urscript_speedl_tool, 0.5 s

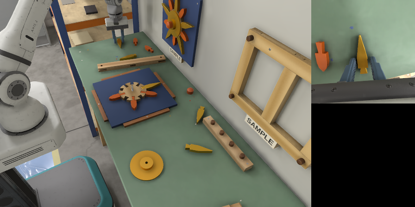R -198 623 1118, 0 100 -1, -97 0 -24, 31. Camera 639, 0 70 71, 100 0 0

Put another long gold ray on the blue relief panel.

speedl(in_tool([0.001, 0.000, -0.012, -0.01, 0.00, -0.01]), a=5)
rq_move(255)
